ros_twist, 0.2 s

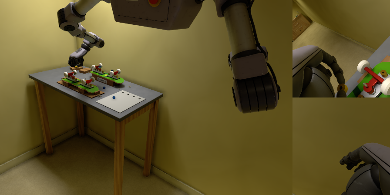R 306 -329 1006, 0 0 -100, 100 0 0, 96, tips 15 -12 123, 26 105 124, 5 106 125, -16 106 122, -40 102 103. L 157 685 917, -4 1 -100, 97 -25 -5, 3, tips 15 -32 108, 22 -57 110, 5 -45 63, -12 -43 56, -28 -40 51. Base. Camera -656 -419 1348, 76 49 -43, 57 -82 8

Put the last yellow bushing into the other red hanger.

right_twist: {linear: {x: 0.000, y: 0.000, z: 0.000}, angular: {x: 0.00, y: 0.00, z: 0.00}}
right_gripper: {position: 0.096}
right_thumb: {thumb_x: 0.000, thumb_y: 0.000, thumb_z: 0.000}
right_index: {index_x: 0.000, index_y: 0.000, index_z: 0.000}
right_middle: {middle_x: 0.000, middle_y: 0.000, middle_z: 0.000}
right_ring: {ring_x: 0.000, ring_y: 0.000, ring_z: 0.000}
right_little: {little_x: 0.000, little_y: 0.000, little_z: 0.000}
left_twist: {linear: {x: -0.023, y: 0.123, z: -0.072}, angular: {x: -0.01, y: -0.04, z: 0.88}}
left_gripper: {position: 0.000}
left_thumb: {thumb_x: 0.000, thumb_y: 0.000, thumb_z: 0.000}
left_index: {index_x: 0.000, index_y: 0.000, index_z: 0.000}
left_middle: {middle_x: 0.000, middle_y: 0.000, middle_z: 0.000}
left_ring: {ring_x: 0.000, ring_y: 0.000, ring_z: 0.000}
left_little: {little_x: 0.000, little_y: 0.000, little_z: 0.000}
cmd_vel: {linear: {x: 0.000, y: 0.000}, angular: {z: 0.00}}
